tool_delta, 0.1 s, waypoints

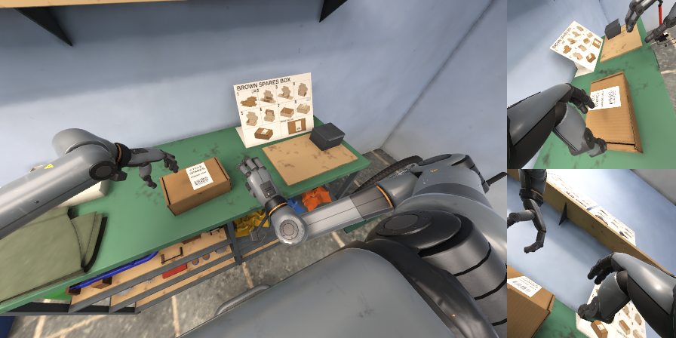R -26 434 340, -41 54 73, -26 -84 48, 51, tips 16 13 123, 27 81 124, 6 81 124, -16 81 121. L -297 441 345, 1 100 -1, -52 -1 -85, 63, tips 17 -7 123, 27 -86 124, 6 -87 124, -16 -86 121. Base. Head -24 50. Camera 609, 0 76 65, 100 0 0

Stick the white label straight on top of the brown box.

R500500500500500500499t500500500i500500500m500500500r500500500 L503567477500499478501t500500500i500500500m500500500r500500500 B500500499 E502500
